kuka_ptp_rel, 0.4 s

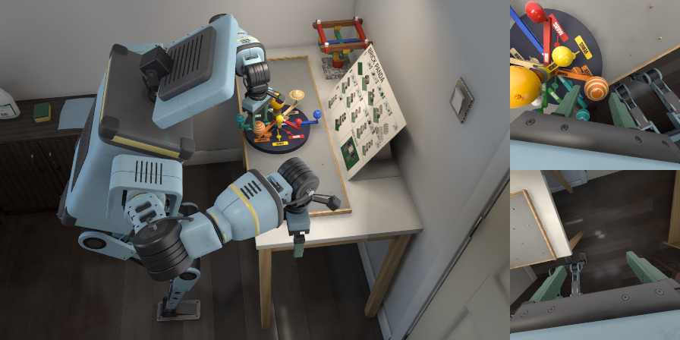R joints 12 124 32 102 123 -91 28, 445 -400 321, 0 0 -100, 0 -100 0, 110. L joints 118 46 -83 124 -88 95 33, 417 175 140, -1 -1 -100, -71 -71 1, 54. Torso joints 356. Base. Camera 309 -994 1299, 5 63 -77, 99 -11 -3

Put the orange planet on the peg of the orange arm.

R: PTP_REL {A1 0.12, A2 0.03, A3 0.05, A4 -0.06, A5 0.06, A6 -0.11, A7 -0.02}
L: PTP_REL {A1 4.36, A2 11.91, A3 4.93, A4 5.19, A5 7.89, A6 4.50, A7 -5.71}
L: GRIP(60.7)
SET_torso({t1 -0.9})
